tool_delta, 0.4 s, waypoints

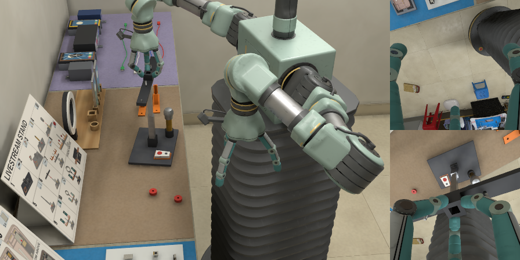R -165 845 1498, 2 100 -1, 83 -1 55, 26, tips 0 -20 144, 15 9 144, -22 12 146. L 100 770 937, 0 100 0, -34 0 94, 142, tips 0 82 147, 71 -41 147, -71 -41 147. Base. Camera 1959, -1 59 81, 100 1 0

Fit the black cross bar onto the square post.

R502499572500500500485t498524487i477494488m537475467 L500500500
